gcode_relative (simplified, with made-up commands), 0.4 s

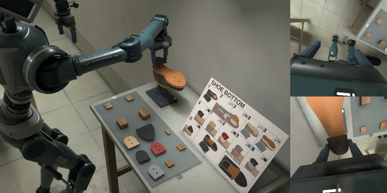R 617 -233 219, 1 0 -100, -98 21 -1, 58. L 328 130 316, 0 0 -100, 0 -100 0, 110. Base. Camera -353 -1172 1077, 53 57 -63, 73 -68 0

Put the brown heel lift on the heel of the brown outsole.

T1 G91 G1 X0.0 Y-1.9 Z-8.0 A0.0 B0.0 C0.0 S49.6
